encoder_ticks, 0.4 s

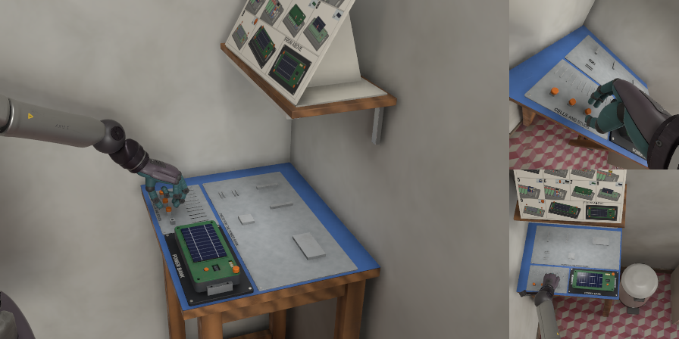R joints -71 32 -57 101 0 29 44, 556 179 36, 4 -2 -100, 95 -31 5, 23, tips 15 28 124, 24 66 126, 7 66 126, -10 40 66, -22 39 60. Torso joints 485. Base. Camera -9 -928 771, 53 71 -47, 80 -60 0
1240,2415,1402,3193,2053,2383,2545,23,15,28,124,24,66,126,7,66,126,-10,40,66,-22,39,60,485,0,0,2048

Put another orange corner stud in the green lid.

1245,2423,1408,3199,2057,2370,2547,23,15,27,124,24,66,126,6,67,126,-10,40,66,-21,39,59,485,0,0,2048
